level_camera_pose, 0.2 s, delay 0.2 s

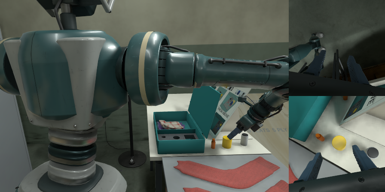R 389 403 751, -34 84 43, 77 -1 64, 70. L -359 289 884, 1 100 0, 55 0 84, 51. Base. Camera 1309, -1 28 96, 100 3 0
R597601438466584543577499564070 L410572471501600500555500584051 B500500500

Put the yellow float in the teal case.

R597602438468582548583499556070
